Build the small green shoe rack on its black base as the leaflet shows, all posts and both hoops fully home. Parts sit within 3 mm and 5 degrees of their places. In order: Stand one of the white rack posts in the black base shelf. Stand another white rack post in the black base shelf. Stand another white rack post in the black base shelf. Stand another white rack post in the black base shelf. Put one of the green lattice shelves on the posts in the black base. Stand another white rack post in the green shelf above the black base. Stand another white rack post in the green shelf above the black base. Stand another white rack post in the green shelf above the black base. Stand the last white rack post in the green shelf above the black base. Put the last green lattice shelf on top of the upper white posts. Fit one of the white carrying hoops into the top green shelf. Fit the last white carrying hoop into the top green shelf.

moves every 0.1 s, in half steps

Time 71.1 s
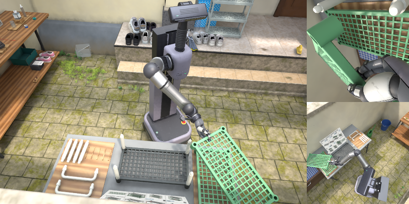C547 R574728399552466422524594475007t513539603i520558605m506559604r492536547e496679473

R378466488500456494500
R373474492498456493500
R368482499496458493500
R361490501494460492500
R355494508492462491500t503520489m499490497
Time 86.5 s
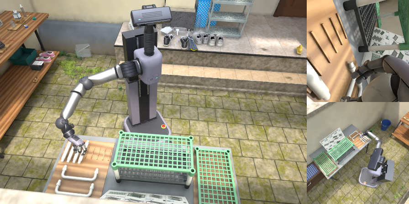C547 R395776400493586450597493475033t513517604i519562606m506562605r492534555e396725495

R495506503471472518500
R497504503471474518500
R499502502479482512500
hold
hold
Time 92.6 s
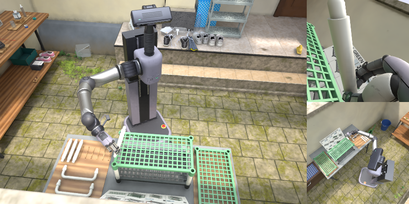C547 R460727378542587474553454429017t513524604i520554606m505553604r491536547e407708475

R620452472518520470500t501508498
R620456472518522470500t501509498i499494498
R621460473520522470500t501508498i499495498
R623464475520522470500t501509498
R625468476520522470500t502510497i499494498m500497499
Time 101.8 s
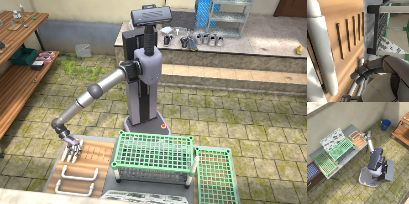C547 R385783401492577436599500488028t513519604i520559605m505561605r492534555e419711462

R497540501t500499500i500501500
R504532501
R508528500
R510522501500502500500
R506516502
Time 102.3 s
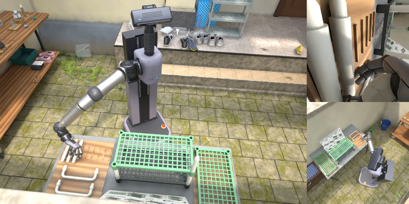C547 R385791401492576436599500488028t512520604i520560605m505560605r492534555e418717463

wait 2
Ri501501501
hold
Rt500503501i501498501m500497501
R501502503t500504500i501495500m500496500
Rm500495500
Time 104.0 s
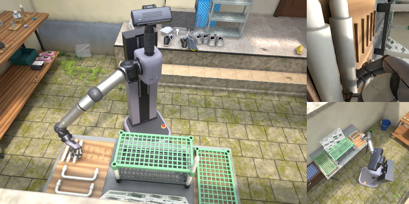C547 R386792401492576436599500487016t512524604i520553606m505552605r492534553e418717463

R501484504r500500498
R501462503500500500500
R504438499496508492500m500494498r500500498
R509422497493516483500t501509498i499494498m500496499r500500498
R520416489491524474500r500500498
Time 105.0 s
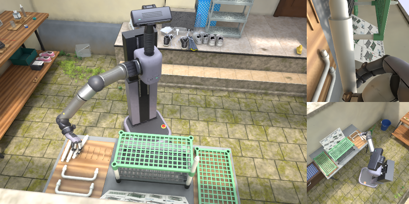C547 R396764394497573432588470464016t512524605i521553606m506553605r492535548e425693462

R599420457502524467500t502511497m499495498
R607424460504522468500t502513497i498494498
R612430463505520470500t502514496i498493497m499494497r500501499
R615434466506520473500
R618438471508518473500
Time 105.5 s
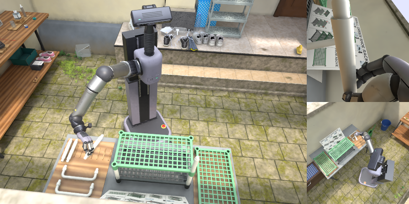C547 R420748385503575434571452448016t513524605i520553605m505552605r492536547e440676463

R620440476510516474500t502513496i499493498
R623444481510514474500
R624446486511514476500
R624450490511512476500
R627452495513510477500
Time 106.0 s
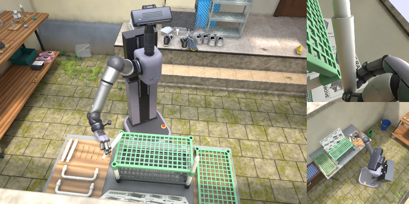C547 R447736381510579439554444437016t513525605i520553606m505552605r492536547e455665468

R628454500515510478500
R629454504515510478500
R627458508517508478500
R628460512517508478500
R627462516517506478500
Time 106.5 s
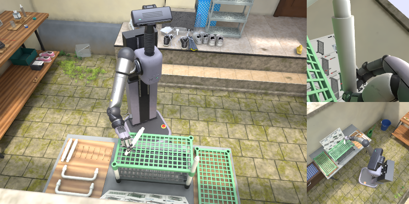C547 R475727381520583448539445426016t513525605i520553606m505552605r492536547e468658477

R628462521519506479500
R628464525519506479500
R628466527522506477500
R628470531522504477500
R627472535522502475500
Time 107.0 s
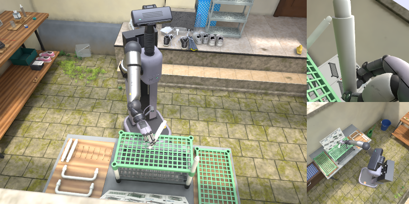C547 R504720387532586460526452416016t513525605i520553606m505552605r492536547e475654485

R626474541524502476500
R623478542527502475500t500513496
R622480546529500473500
R619486547530498471500
R612492549532498470500
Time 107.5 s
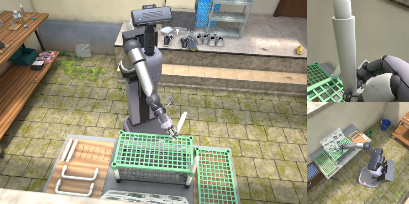C547 R532716396549584478517466407016t512525604i520553606m505552605r492536547e474653485

R602498548534496471500
R589506544534496471500
R572512537534494471500
R556522530534494471500
R539528523534494471500
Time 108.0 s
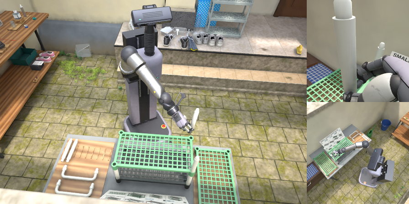C547 R552717406567574501514488402016t512525604i520553606m505552605r492536547e470658476

R521536513528494477500
R508538507519496485500
R503530503509498492500t501509498i499495499m500495498
hold
R501504503501500498500
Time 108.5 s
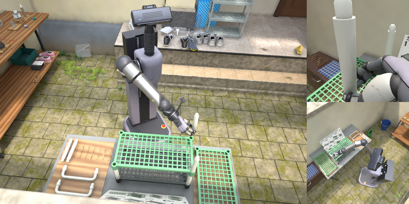C547 R555724408575565512516500401016t512524605i519553606m505552605r492536547e465665468

hold
R499498502
R499502502
R499518502501502503500
R499536502503504505500
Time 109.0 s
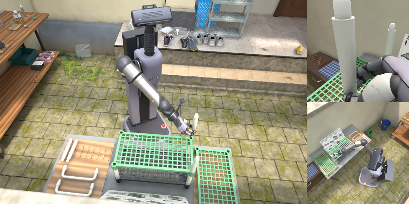C547 R555725408575565512516500401016t512524605i519553606m505552605r492536547e465665468

R499546502505504506500
R499542502505504504500
R497534501
R499526502
R499520502
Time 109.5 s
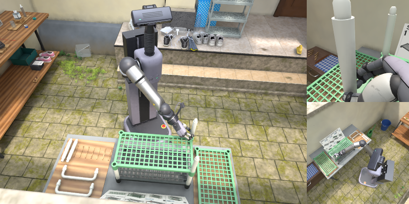C547 R554734408574566512513504401016t512524605i519553606m505552605r492536547e469667467

R501518503
R501518503
R501520503
R499522502
R499522502
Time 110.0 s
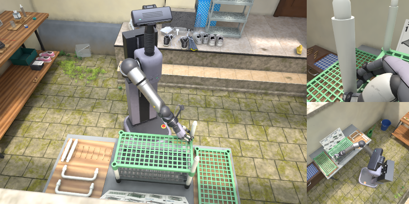C547 R554738408574566512513504401016t512524605i519553606m505552605r492536547e472668466

R501516503
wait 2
Rt501511497i500494498
Rt501512497m500494498
Rt501510498i500495499m500495499
R501502503499502502500t500503500i499499500m500498500
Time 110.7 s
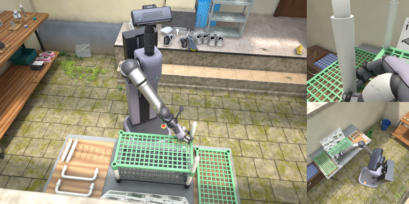C547 R554740408574566512513503401016t513524605i520553606m505552605r492536547e472669465

Rt500499500i499501500m500501500
R501502503500504500500t499498500i499502500m500503500
R501502503500504500500t499497500i500504500m500504500e519492512
R501500503500504500500t500496500i500505500m500505500
R497500501500504500500t500494499i500507499m500510500r500499504
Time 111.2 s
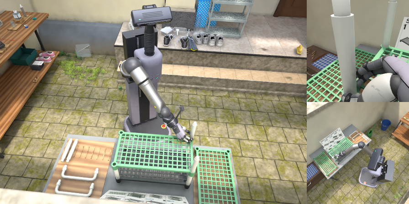C547 R554741408574567510511503401023t512521605i520557606m505554604r492536547e476667467

R480496498m500511500r500497505
R460490494497500501500t500497500m500511501r500498506
R456478493489488509500t500499500r500499505
R466464496481478515500m500500501
R478456497475472520500m500497500r500500502
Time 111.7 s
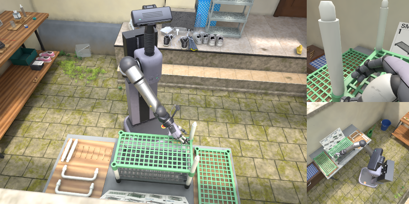C547 R547738407571570510516498401036t512516604i519562605m505566605r492534554e468666467

R485458500475472521500m500496500r500500501
R490470499481480515500r500500501
hold
hold
hold
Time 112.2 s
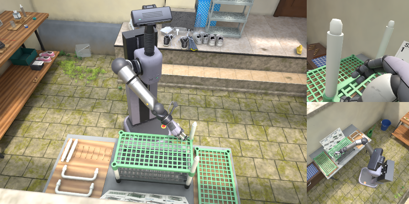C547 R545732406562578510529489405034t512516604i519562605m505562605r492534555e459667466

hold
hold
hold
hold
hold
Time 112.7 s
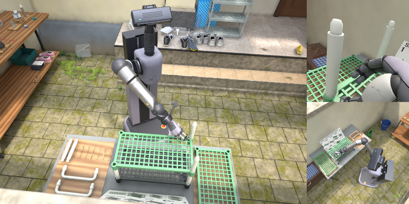C547 R545732406562578510529489405034t512516604i519562605m505562605r492534555e459667466

B500498497
B500492486
B500483472
B499474458
B498467445
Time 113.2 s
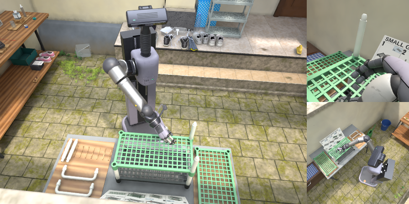C547 R524733398563578504520489403034t512516604i519562605m505562605r492534555e447667466

B498462436
B498458430
B497456426
B497456426
B498459431
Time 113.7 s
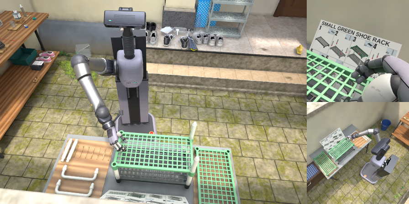C547 R460733388562577487494489401034t512516604i519562605m505562605r492534555e406667473

B498463438
B498469448
B499476460
B500485474
hold
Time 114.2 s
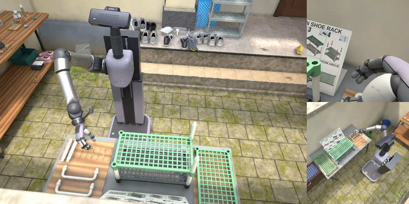C547 R424732390559577478479489403034t512516604i519562605m505562605r492534555e380667483

hold
hold
hold
hold
hold
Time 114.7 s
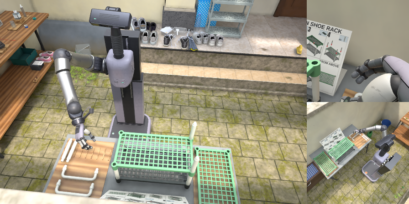C547 R425732390559577478479489403034t512516604i519562605m505562605r492534555e379667484

hold
R504498501
hold
hold
R500500502494490510500
R500500502488478521500
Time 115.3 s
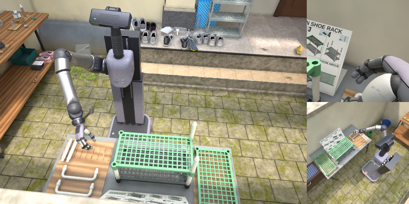C547 R425732390559578478480488403034t512516604i519562605m505562605r492534555e379667484

R497504503484470528500
R493506504482468529500
R489510504482468529500
R487514505482470529500
R483518506482470530500
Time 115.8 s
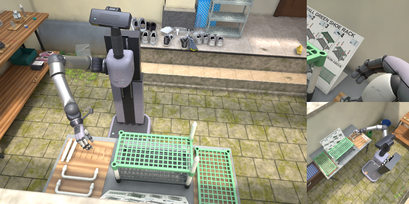C547 R422735390545587480508473404034t512516604i519562605m505562605r492534555e368676483

R479522509484470530500
R473526510484468530500
R470530511482468529500
R466532511482468529500
R464536512482470529500
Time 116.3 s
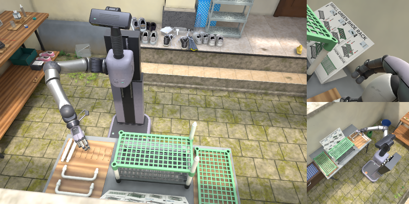C547 R416741392530592477537466413034t512516604i519562605m505562605r492534555e357690484

R462540514482470529500
R458544515482470530500
R454546516482468530500
R450548515482468530500
R448550517482468529500
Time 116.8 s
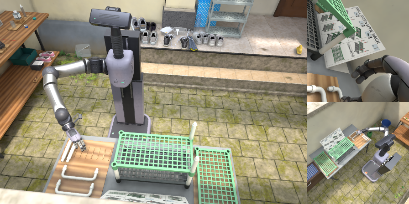C547 R405751395515594469563467430034t512516604i519562605m505562605r492534555e350702488

R447552518480470529500
R445554518480470529500
R445556518480470531500
R443556518482468530500
R443554518480470531500
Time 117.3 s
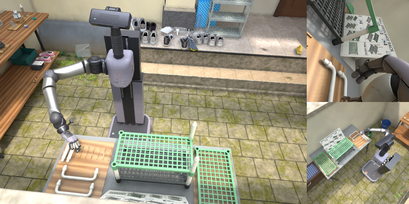C547 R392763398503590458584475452034t512516604i519562605m505562605r492534555e345712494

R445552518480470529500
R448550517480470529500
R452546516480470529500
R458540515480470529500
R468532511478470529500
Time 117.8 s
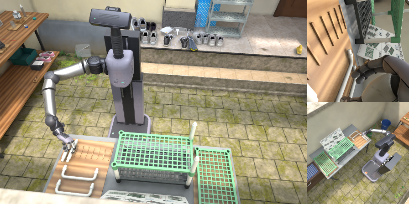C547 R380774401495583444596489476034t512516604i519562605m505562605r492534555e343719499

R479522509479470527500
R489512504486480519500
hold
hold
hold
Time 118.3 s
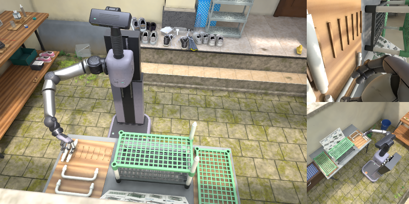C547 R377777402494576435599500490034t512516604i519562605m505562605r492534555e343720500

hold
R498520502502502502500t500501500m500499500
R493542504504504501500t500506499i500498500m500497499r500500499
R493554504t500501500i500501500m500499500r500499500
R495550503t500505499i500498500m500498499r500500499
R500542502t500499500m500499500r500500501
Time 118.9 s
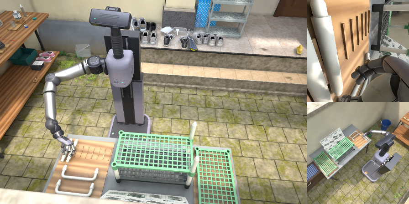C547 R376785402492577437599500488030t513519604i519562605m505561605r492533555e344723498

R505536503t500502500i500499500r500501500
R508528500t501506499i500497500m500497500r500500499
R510524500t500499501i500499501m500500501r500500501
R508516500r500500501
Rr500500501
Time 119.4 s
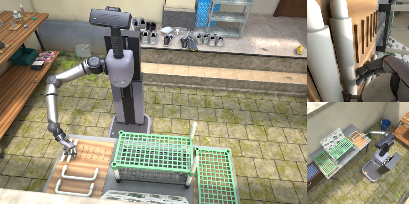C547 R377792402492577437599500488024t513522604i519559605m505559605r492534555e345726497

Rt500498500i501502500m500501500
hold
Ri502502500
Rt500504500i502496500m500495500
Rt500505500i501496500
Ri501495500m500495500
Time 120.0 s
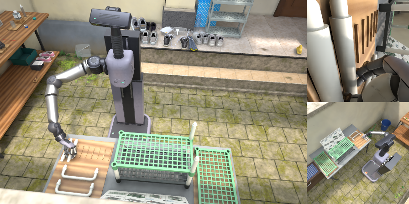C547 R377792402492577437599500488021t513523604i519556605m505556605r492534556e345726497

Rt500504500i500495500m500495500
Rt500499500i501495500m500495500
Rm500499500
Rt500505499i500498499m500498499r500500499
Rt501511497i500497498m500498498r500500498
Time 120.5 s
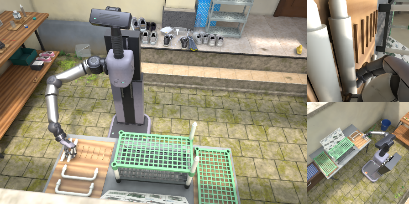C547 R377792402493577437599500488018t512523605i519554606m505553606r492534555e345726497

Rt501514496i499495498m500496498r500500497
Rm500495498
Rt501510498r500500498
Rr500500498
Rr500500498
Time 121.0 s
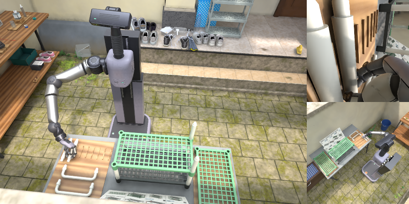C547 R377792402492577437599500488017t512525604i519555605m506554605r492534552e345726497

hold
R500500502r500500498
R500482502
R500462502502502500500
R502444500507508492500t501510497r500501498e492478510
R505438497513514485500t501507498i500496499m499496499e495480505
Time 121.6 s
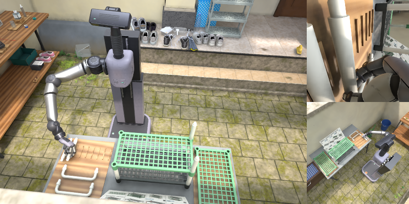C547 R377787402492578438599499486017t513525604i519554605m506554605r492534549e344723498

R509440494520520477500
R514444489523522475500r500501499
R519446484525524472500
R526448480524524470500
R532450477524526470500
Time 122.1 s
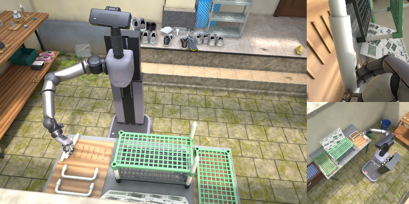C547 R380775400499588453594484469017t513525604i520554605m505553605r492536547e345719496

R538452476525526472500
R545450472523526473500
R551450469523524473500
R556448467522524471500
R560448467522526471500
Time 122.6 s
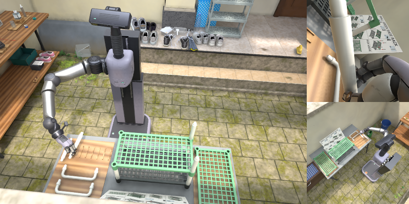C547 R390765394512594469581473448017t513525604i520554605m505553605r492536547e349714488

R566446465522526471500
R572446464523526473500
R576444463523526473500
R578444463523526473500
R582440462522526471500
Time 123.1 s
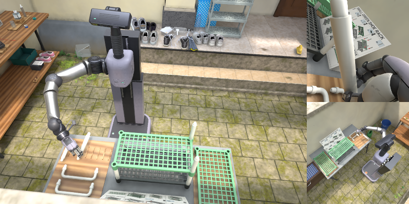C547 R406753386528594482561468428017t513525604i520554605m505553605r492536547e356708479

R584440462522526471500e549472461
R586438463523526473500e553470462
R589436465521526473500
R589436467521528473500
R589436467520528471500
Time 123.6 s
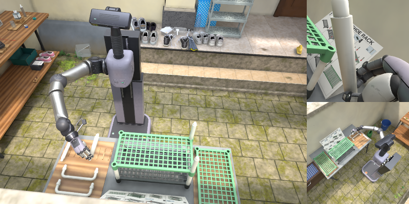C547 R425740378545589491538471412017t513525604i520554605m505553605r492536547e369700471

R585438469522528471500
R584440472522528471500
R578444475521528473500
R575446478521528473500
R566452482521528473500
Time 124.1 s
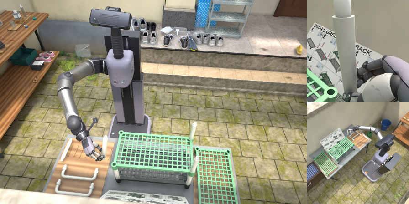C547 R444727371562578494513482402017t513525604i520554605m505553605r492536547e384693465

R558460483521528473500
R547470488521528473500t500507498m501497498
R535482492519528473500
R520502498516522478500
R510516500511516485500m500497499
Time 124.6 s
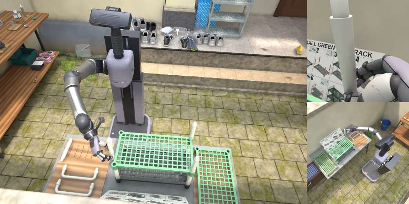C547 R454721368575566491490497401017t512525604i520554605m506554605r492536547e393688464

R504520501
hold
hold
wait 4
R501498504
hold
